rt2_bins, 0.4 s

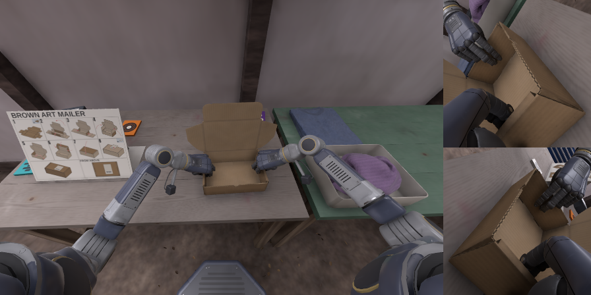R 499 -169 43, 30 8 -95, -9 99 5, 5, tips 15 35 124, 24 54 125, 6 55 125, -10 43 56, -22 42 51. L 480 71 44, 32 -4 -95, -6 100 -6, 4, tips 15 -36 123, 23 -55 124, 5 -55 123, -10 -44 56, -22 -42 51. Base. Head 0 48. Camera 108 0 623, 67 0 -74, 0 -100 0

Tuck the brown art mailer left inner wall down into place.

0 128 128 128 128 128 128 255 128 128 128 128 129 129 128 128 128 128 128 128 128 128 128 128 127 120 131 128 128 255 128 130 129 128 127 128 128 127 129 128 128 128 128 128 128 128 128 128 128 128
